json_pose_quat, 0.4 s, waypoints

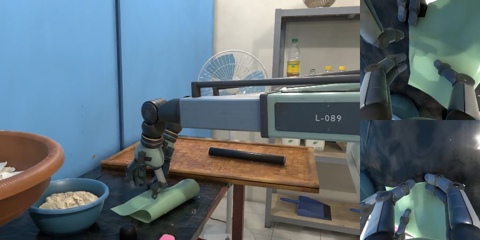R 719 -110 24, 29 35 -89, -42 -79 -45, 19, tips 0 -19 146, 12 18 146, -12 18 146. L 690 -31 39, 23 -15 -96, -95 18 -26, 56, tips 0 37 145, 12 -36 147, -12 -36 147. Camera 256 807 415, 35 -92 -18, -93 -36 0
{"right": {"position": [0.719, -0.110, 0.024], "rotation": [0.212, -0.941, 0.244, -0.101], "gripper": 0.019, "thumb": [0.000, -0.019, 0.146], "index": [0.012, 0.018, 0.146], "middle": [-0.012, 0.018, 0.146]}, "left": {"position": [0.690, -0.031, 0.039], "rotation": [0.044, -0.625, 0.768, -0.133], "gripper": 0.056, "thumb": [0.000, 0.037, 0.145], "index": [0.012, -0.036, 0.147], "middle": [-0.012, -0.036, 0.147]}}

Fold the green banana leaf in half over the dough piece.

{"right": {"position": [0.718, -0.111, 0.016], "rotation": [0.211, -0.941, 0.242, -0.102], "gripper": 0.035, "middle": [-0.012, 0.048, 0.150]}, "left": {"position": [0.693, -0.036, 0.024], "rotation": [0.040, -0.631, 0.763, -0.137], "gripper": 0.057}}
